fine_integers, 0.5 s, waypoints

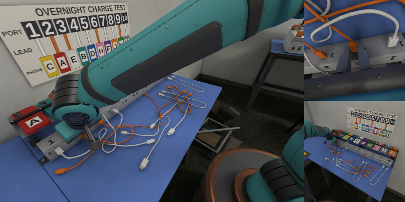R 783 -66 45, 39 -30 -87, 55 83 -4, 15. Camera 526 227 403, 4 -80 -59, -100 -4 -2
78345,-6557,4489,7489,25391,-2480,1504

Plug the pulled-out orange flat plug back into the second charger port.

79160,-7063,4471,7529,25297,-2419,0
